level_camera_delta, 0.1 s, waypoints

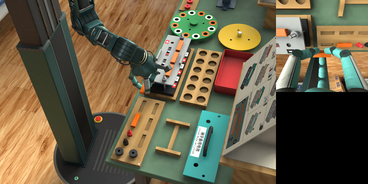R -50 1015 948, 0 100 0, -76 0 -65, 20, tips 0 -17 150, 14 8 150, -19 11 153. Base. Camera 1114, -6 74 67, 100 8 0

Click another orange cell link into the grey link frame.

R507486513501500500484t500504498i494496497m512493494 B500500500
